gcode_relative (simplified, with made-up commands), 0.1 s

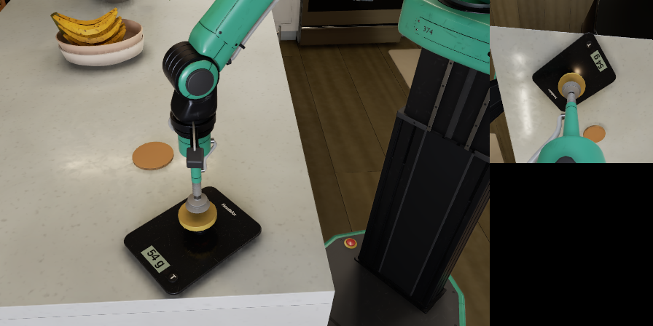R 601 -151 88, 4 -2 -100, 86 -51 4, 40. Camera 902 321 685, -49 -56 -67, -74 67 -1

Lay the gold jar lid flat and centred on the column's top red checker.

G91 G1 X-6.6 Y1.6 Z12.4 A-1.5 B-3.7 C0.3 S40.0
